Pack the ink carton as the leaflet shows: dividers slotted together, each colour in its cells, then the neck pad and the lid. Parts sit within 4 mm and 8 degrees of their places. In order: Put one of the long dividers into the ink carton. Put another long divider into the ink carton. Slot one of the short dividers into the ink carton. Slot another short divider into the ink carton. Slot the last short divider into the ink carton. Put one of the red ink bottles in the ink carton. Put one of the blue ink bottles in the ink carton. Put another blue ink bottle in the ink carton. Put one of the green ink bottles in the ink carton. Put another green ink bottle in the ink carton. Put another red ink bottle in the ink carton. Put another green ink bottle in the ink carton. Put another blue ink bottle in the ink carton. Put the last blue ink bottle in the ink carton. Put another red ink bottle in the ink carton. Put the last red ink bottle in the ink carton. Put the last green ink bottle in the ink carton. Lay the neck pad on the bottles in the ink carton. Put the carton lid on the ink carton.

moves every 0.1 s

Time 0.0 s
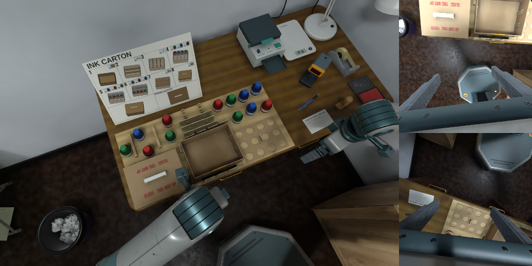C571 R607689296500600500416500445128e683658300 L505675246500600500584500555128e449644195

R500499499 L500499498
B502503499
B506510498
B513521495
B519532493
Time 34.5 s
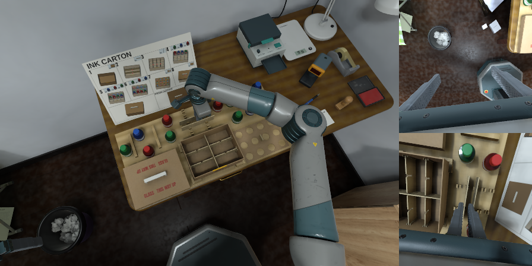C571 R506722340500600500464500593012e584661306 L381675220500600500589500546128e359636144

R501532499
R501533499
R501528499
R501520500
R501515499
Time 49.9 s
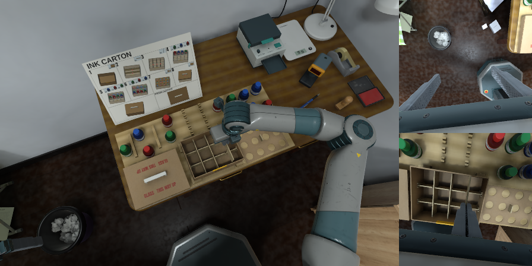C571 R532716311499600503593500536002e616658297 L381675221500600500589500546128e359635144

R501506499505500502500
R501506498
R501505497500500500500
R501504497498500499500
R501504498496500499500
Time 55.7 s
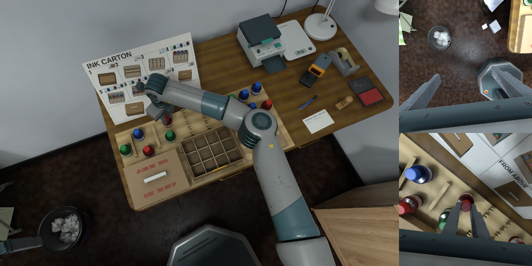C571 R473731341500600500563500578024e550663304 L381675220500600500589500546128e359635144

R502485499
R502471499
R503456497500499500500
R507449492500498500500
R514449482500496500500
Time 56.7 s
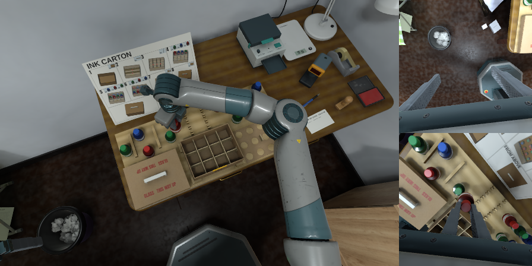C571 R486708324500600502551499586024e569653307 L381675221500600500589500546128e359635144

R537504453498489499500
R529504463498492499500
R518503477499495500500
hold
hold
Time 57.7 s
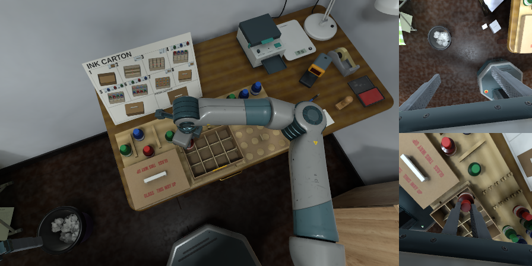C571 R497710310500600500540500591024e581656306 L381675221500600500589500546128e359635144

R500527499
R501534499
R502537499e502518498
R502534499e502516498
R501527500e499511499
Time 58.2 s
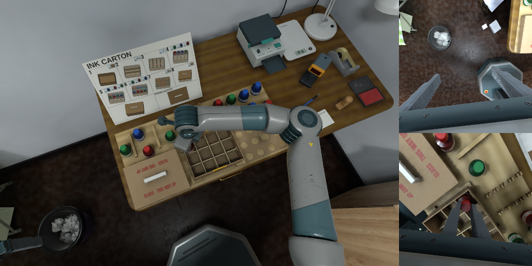C571 R497724310500600500540500591024e582662306 L381675221500600500589500546128e359635144

R501519500e499510499
R501513500500500500514
R501507499500500500504
hold
hold
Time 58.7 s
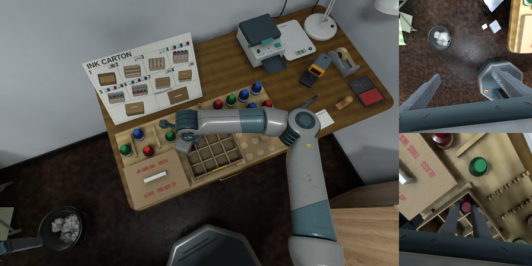C571 R497730310500600500540500591028e582665305 L381675221500600500589500546128e359635144

hold
hold
R501486500
R498475501500500500503
R485468505500503500500
R470472508500506500504
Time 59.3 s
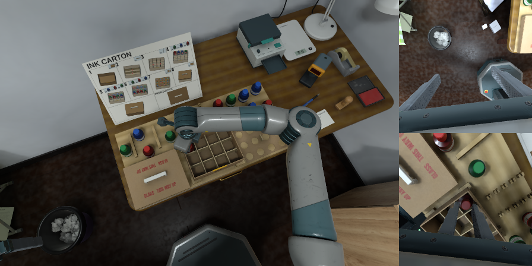C571 R496724311500600500541500591031e581662306 L382675221500600500589500546128e359635144

R454482513500510500500
R444490516500512500503
R439496518500513500500
R437498519500513500503
R437498519501512501500
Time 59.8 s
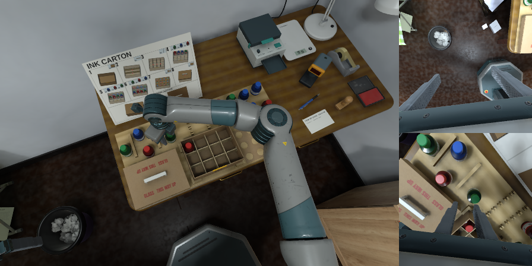C571 R473720317501600499555501583039e557659305 L381675221500600500589500546128e359635144

R438499519501512501500
R439501519502512501500
R441503518501512501500
R450504515502511501500
R462503511502508501505
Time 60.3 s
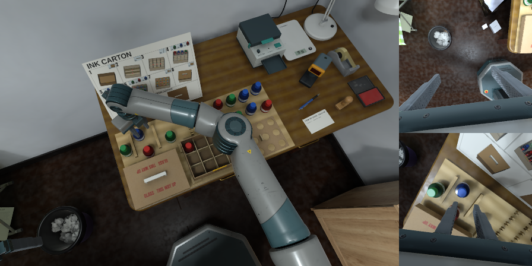C571 R447721325501600498569501572039e527657297 L381675221500600500589500546128e359635144

R479502507502505501500
hold
R499500502501501500497
hold
hold
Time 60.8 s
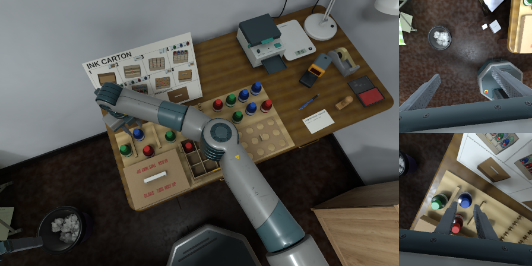C571 R442721327501600499572500569041e520657294 L381675221500600500589500546128e359635144

hold
hold
hold
hold
R502505499
R502511498500500501500
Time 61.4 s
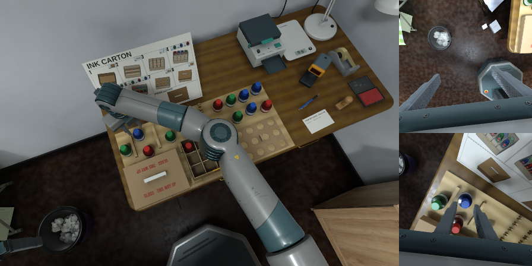C571 R442722327501600500572500569041e520657294 L381675220500600500589500546128e359635144

R502519498
R502521499
R502520499
R502516499
R501509499
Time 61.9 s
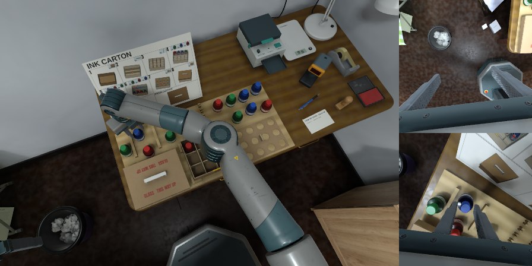C571 R442730327500600500572500569041e521662294 L381675221500600500589500546128e359635144

hold
hold
R502499499500500500460
hold
hold
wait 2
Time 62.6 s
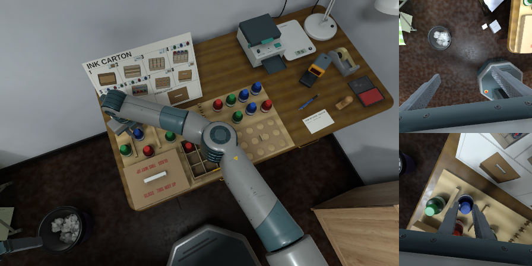C571 R442731327500600500572500569024e521662294 L381675220500600500589500546128e359635144

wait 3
R501497499
R501487499
R502474499
R504459499
R509452498500501500500
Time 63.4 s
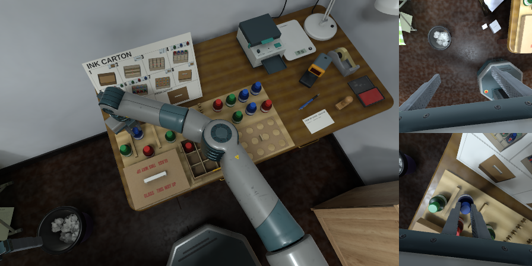C571 R442726327500600500572500569024e521659294 L381675221500600500589500546128e359635144

R519451497500503500500
R530456495500505500500
R543467493500507500500
R555478491499509500500
R563489489499510500500
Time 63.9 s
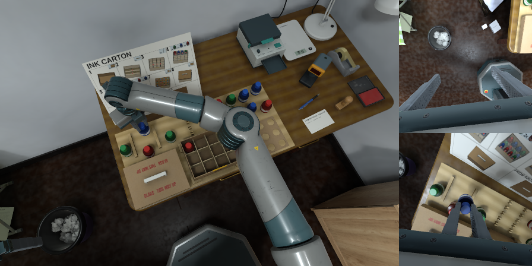C571 R452709325500600501576500565024e537651301 L381675220500600500589500546128e359635144

R566495489499511500500
R566499488499511499500
R566501488499511499500
R566501488499511499500
R567501488499511500500
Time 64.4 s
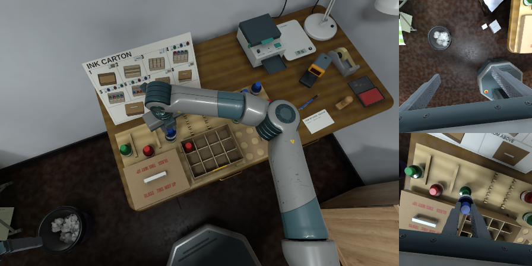C571 R482707320500600501586500550024e565653307 L381675220500600500589500546128e359635143

R566501489499511500500
R564503489499510500500
R554504491499509499500
R541504492499507499500
R524502495
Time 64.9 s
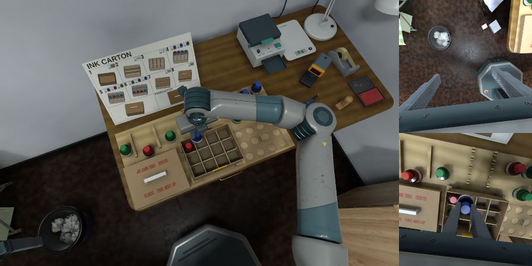C571 R506709316500600501593500538024e589655305 L382675221500600500589500546128e359635143

hold
hold
hold
R501504499
R501510498
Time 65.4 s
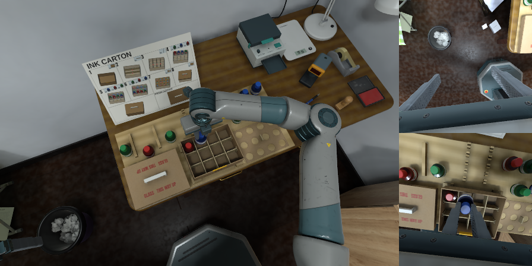C571 R508710316500600500593500536024e592656305 L381675221500600500589500546128e359635144

R501520498
R501528499
R501535499
R501538500
R501534499
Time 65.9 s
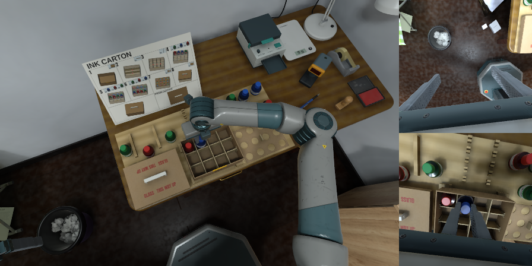C571 R509721316500600500593500537024e592662304 L381675221500600500589500546128e359635144

R501527499
R501519499
R501513499500500500514
R501507499500500500504
hold
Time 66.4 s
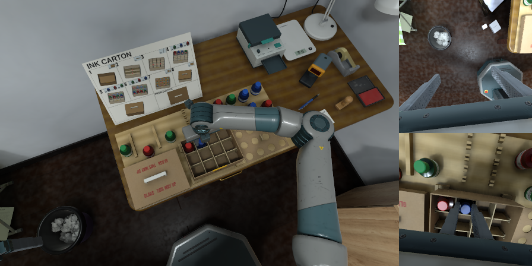C571 R509730315500600500593500537028e593667303 L381675221500600500589500546128e359635144

hold
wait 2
R501486500
R503474501500501500505
R512467509
R525471517
